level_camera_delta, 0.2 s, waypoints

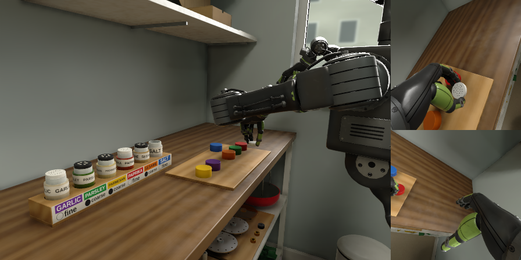R 428 78 1246, 1 100 0, -70 0 71, 96, tips 15 -12 123, 21 106 124, 4 106 125, -13 107 122, -28 104 102. L 246 275 1100, 0 100 0, 41 0 -91, 35, tips 16 -20 124, 24 -70 125, 6 -69 125, -10 -40 62, -21 -40 56. Base. Camera 333, 0 21 98, 100 -2 0

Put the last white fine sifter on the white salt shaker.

R499500499500500500500 L457485480500498500485t501488497i499507499m500507498r500500497l500500499
